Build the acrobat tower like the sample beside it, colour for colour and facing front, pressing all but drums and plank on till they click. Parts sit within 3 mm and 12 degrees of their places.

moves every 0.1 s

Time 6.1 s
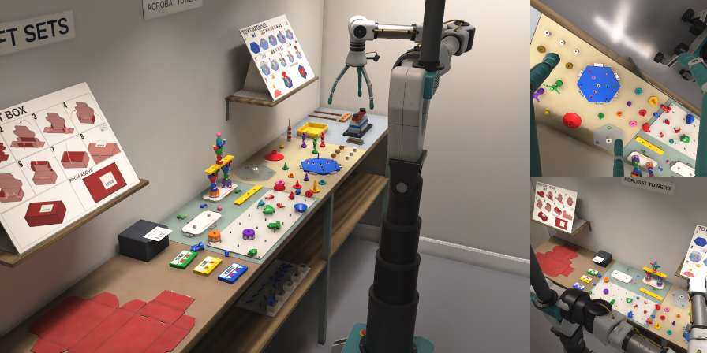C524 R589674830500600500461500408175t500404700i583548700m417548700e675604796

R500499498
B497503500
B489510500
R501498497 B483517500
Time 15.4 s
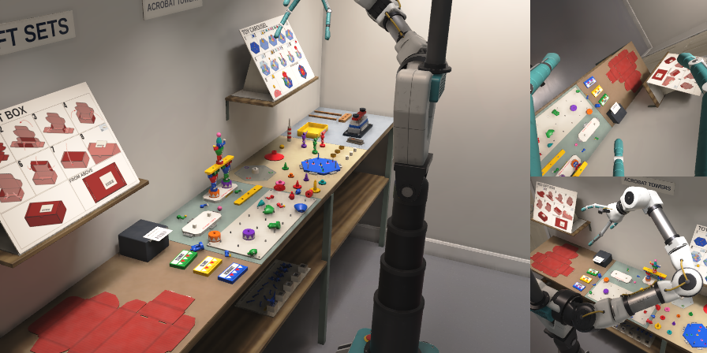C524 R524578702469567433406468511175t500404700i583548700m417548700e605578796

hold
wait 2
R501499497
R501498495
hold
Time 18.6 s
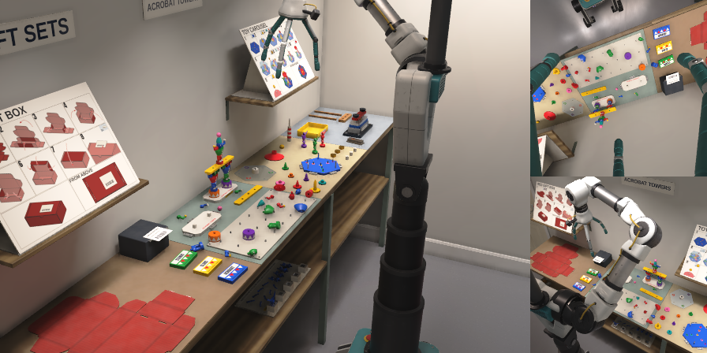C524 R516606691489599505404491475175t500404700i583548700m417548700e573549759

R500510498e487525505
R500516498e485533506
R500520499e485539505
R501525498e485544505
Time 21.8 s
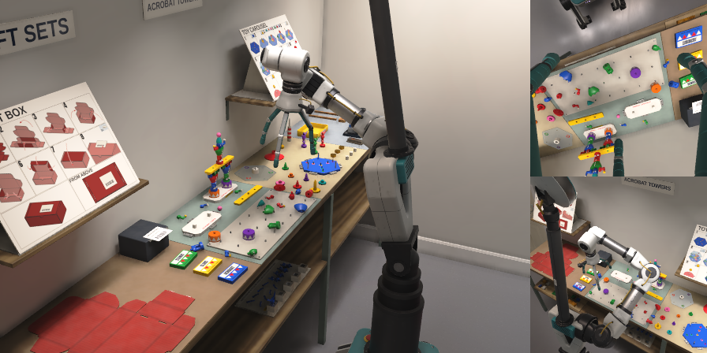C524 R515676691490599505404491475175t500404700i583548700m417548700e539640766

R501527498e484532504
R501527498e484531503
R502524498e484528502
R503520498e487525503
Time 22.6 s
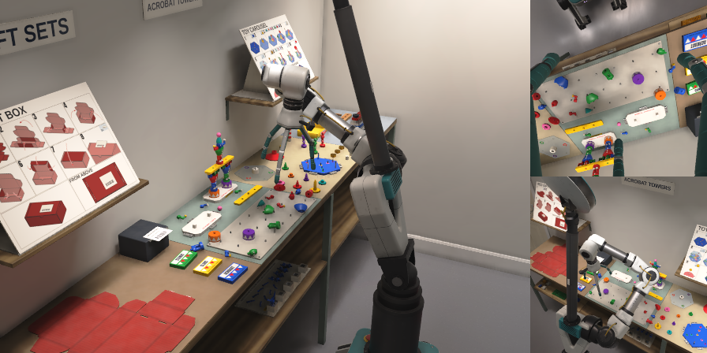C524 R516687690490599505404491475175t500404700i583548700m417548700e532652766

hold
R500500498500500500500
hold
hold
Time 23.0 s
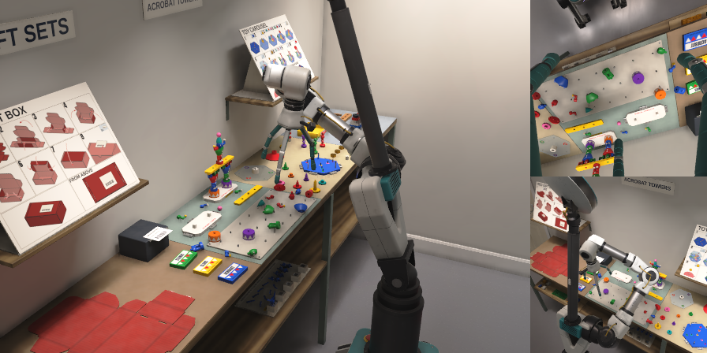C524 R516688690489599505404491475175t500404700i583548700m417548700e532652766

hold
Rt500503502i499499501m501499501
Rt500536512i484492507m515491507
Rt500584514i453477514m545473514
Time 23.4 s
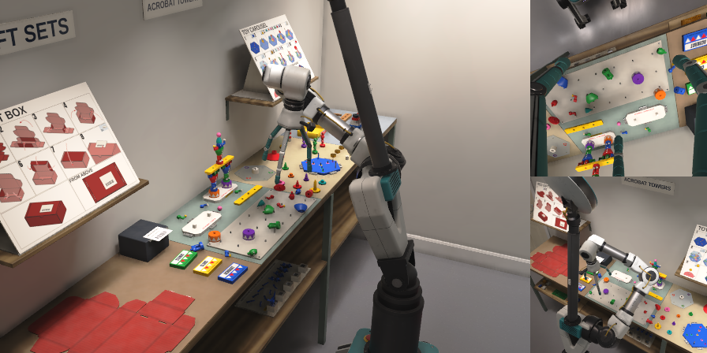C524 R516688690489599505404491475145t500431710i572543705m427542705e532653766

Rt500619496i424463510m573457511
Rt500628461i435468504m562463504
Rt500580463i462481498
Rt500531480i488495499m513493498
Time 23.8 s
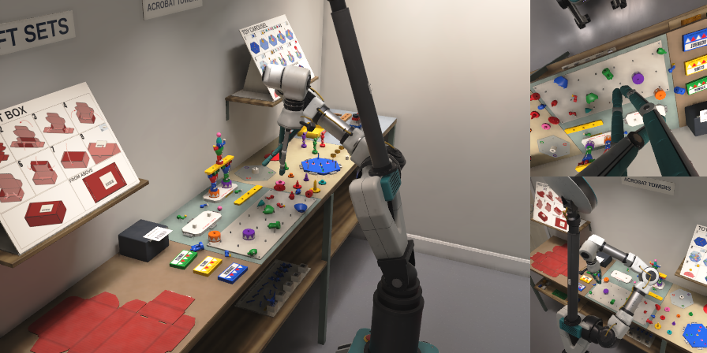C524 R516688690489599505404491475045t500573678i501508713m495499713e532653766

Rt500506495i497499500m504499499
Rt500489507i491493493m504500495
Rt500464518i503496474m499503476
Rt500444521i507497449m491509450
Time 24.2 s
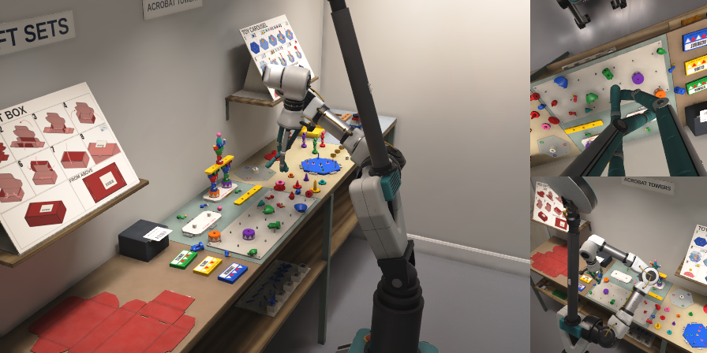C524 R516688690489599505404491475028t500547692i497506695m502494693e532653766

Rt500442514i515502443m487513445
Rt500466504i513502468m487512471
Rt500471508i503504485m497507488
Rt500493500i504501494m497503494
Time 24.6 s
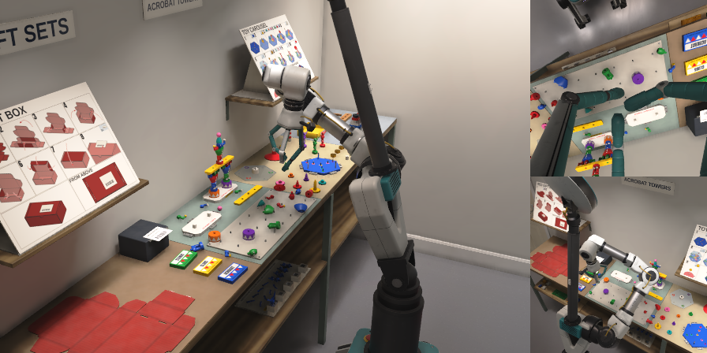C524 R516688690489599505404491475007t500502700i512507651m488506651e532653766

hold
R499499500
R495497502500502500500e508495507
R487497505500505501500e515488510
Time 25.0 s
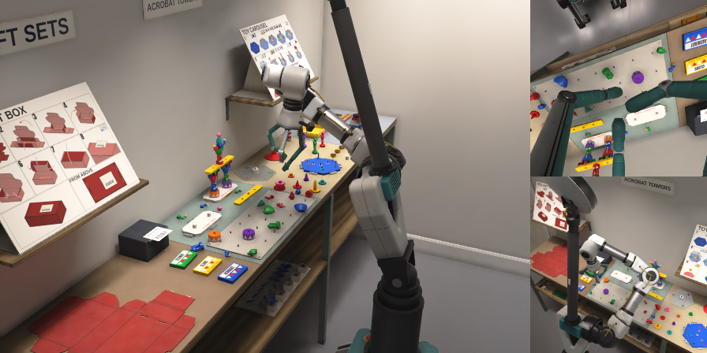C524 R515688691489599505403491476008t500500699i514508646m487508646e532653766

R476502509499509502500e522483514
R465511513499513502500e524484517
R454521519499516503500e527483518
R448527522498518503500e521490516
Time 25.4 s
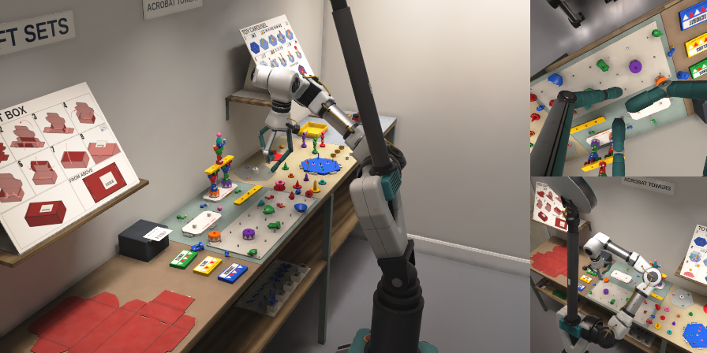C524 R505691695488599506401489489008t500500699i514508646m487508646e539647770

R444531524498519504500e511501514
R442534525498519504500e500514513
R441537525498519504500e494519510
R442538524498519505500e490523508
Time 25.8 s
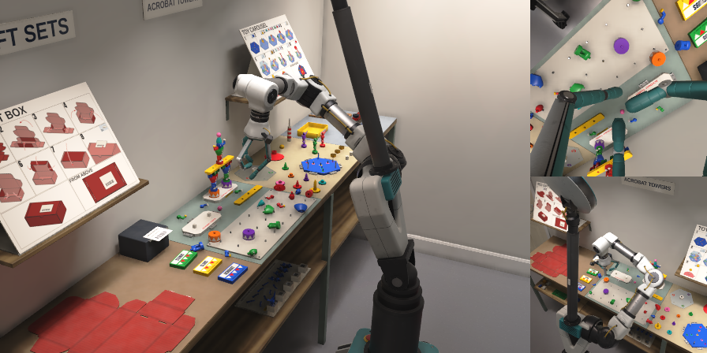C524 R487702703486599506401486509008t500500699i514508646m487508646e541648773

R443538524498518505500e489522506
R443538524498518505500
R443538524498517504500
R443539523498517504500
